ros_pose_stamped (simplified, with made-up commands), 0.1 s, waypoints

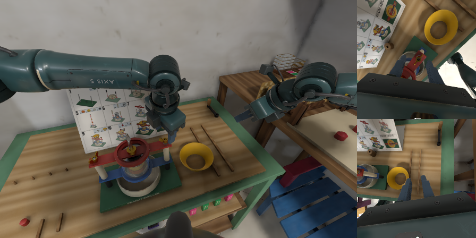R 500 -206 237, 48 32 -82, 56 -83 0, 25. L 446 42 218, 22 7 -97, -73 -65 -21, 53. Base. Head 0 40. Camera 114 0 550, 77 0 -64, 0 -100 0
right_pose: {position: {x: 0.5001, y: -0.2058, z: 0.2373}, orientation: {x: -0.912, y: -0.278, z: -0.290, w: 0.088}}
right_gripper: {position: 0.0253}
left_pose: {position: {x: 0.4459, y: 0.0423, z: 0.2180}, orientation: {x: -0.905, y: 0.410, z: -0.086, w: 0.076}}
left_gripper: {position: 0.0527}
base: {forward: 0.0000, left: 0.0000, turn_left: 0.000}
head: {pan: 0.001, tilt: 0.698}

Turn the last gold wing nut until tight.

right_pose: {position: {x: 0.4998, y: -0.2056, z: 0.2370}, orientation: {x: -0.912, y: -0.278, z: -0.290, w: 0.088}}
left_pose: {position: {x: 0.4456, y: 0.0422, z: 0.2147}, orientation: {x: -0.847, y: 0.529, z: -0.028, w: 0.034}}
head: {pan: 0.016, tilt: 0.706}
